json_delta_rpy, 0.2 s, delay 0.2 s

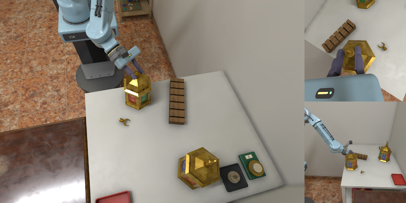R 635 232 183, 68 49 -55, 58 -81 0, 28. Camera 1030 180 707, -45 15 -88, 24 97 5

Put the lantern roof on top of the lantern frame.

{"arm": {"position": {"x": 1.1, "y": -2.1, "z": 16.0}, "grip": 0.38}}
